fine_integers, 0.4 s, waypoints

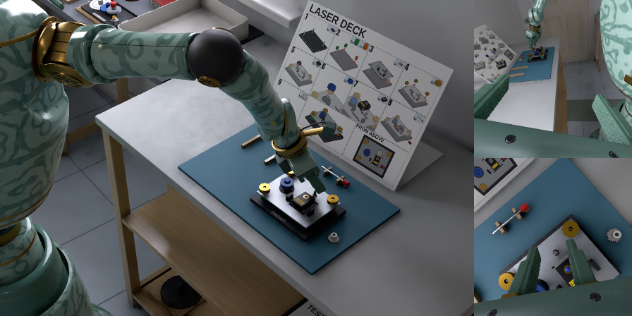R 234 -679 88, 25 -39 -88, -84 -54 0, 35. L 392 43 256, -40 -89 -22, -80 45 -39, 110. Base. Camera -965 -903 1195, 72 24 -65, 32 -95 0
23407,-67938,8755,24990,-13575,6154,3483,39182,4257,25554,7011,-18020,10937,11000,0,0,0

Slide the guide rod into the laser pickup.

30837,-71263,8255,16439,-22148,3716,2383,39142,4249,25579,7007,-18024,10938,11000,5,5,5
